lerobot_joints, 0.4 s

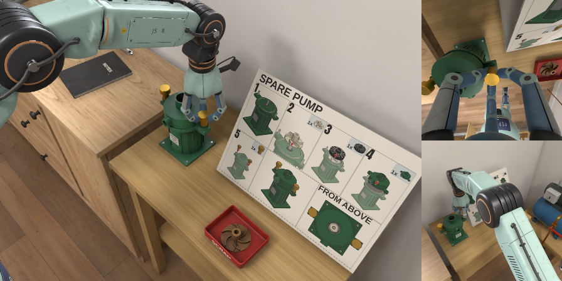R joints -7 43 61 -1 68 126, 613 74 955, -1 0 -100, -49 -87 0, 23, tips 0 -19 146, 17 10 146, -18 10 146. Torso joints 257. Camera 274 -511 1625, 34 56 -75, 84 -54 -2
{"j1.pos": -6.7, "j2.pos": 42.6, "j3.pos": 61.2, "j4.pos": -0.8, "j5.pos": 68.0, "j6.pos": 126.3, "grip.pos": 16, "thumb_x.pos": 0.0, "thumb_y.pos": -18.9, "thumb_z.pos": 145.7, "index_x.pos": 17.1, "index_y.pos": 9.8, "index_z.pos": 145.7, "middle_x.pos": -17.8, "middle_y.pos": 9.7, "middle_z.pos": 146.2, "t1.pos": 256.7}

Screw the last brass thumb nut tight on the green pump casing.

{"j1.pos": -6.8, "j2.pos": 42.4, "j3.pos": 61.3, "j4.pos": -1.0, "j5.pos": 68.0, "j6.pos": 137.0, "grip.pos": 21, "thumb_x.pos": 0.0, "thumb_y.pos": -23.2, "thumb_z.pos": 146.0, "index_x.pos": 20.6, "index_y.pos": 11.6, "index_z.pos": 146.1, "middle_x.pos": -21.5, "middle_y.pos": 11.9, "middle_z.pos": 146.5, "t1.pos": 256.8}
